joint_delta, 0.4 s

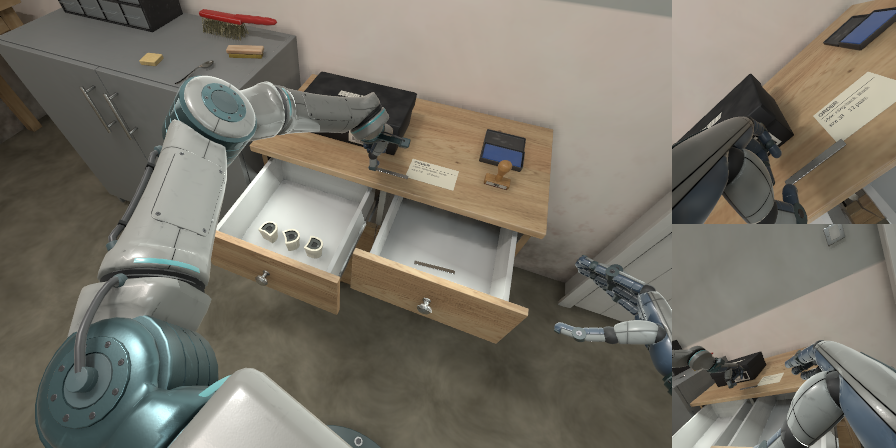R joints 132 69 20 120 68 -27 -86, 499 -114 350, 1 91 -40, 97 9 21, 93, tips 15 -10 122, 21 103 119, 4 105 123, -13 105 119, -28 101 98. L joints 103 39 44 63 79 37 -143, 712 342 215, -1 0 -100, -97 -23 1, 18, tips 17 -21 105, 17 -73 105, 7 -36 87, -9 -32 78, -19 -33 71. Torso joints 698. Camera 110 43 816, 49 35 -80, 59 -81 0

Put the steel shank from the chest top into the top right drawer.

L454456513445510486511492t500495498i500504500m500500500r500500499l501500500
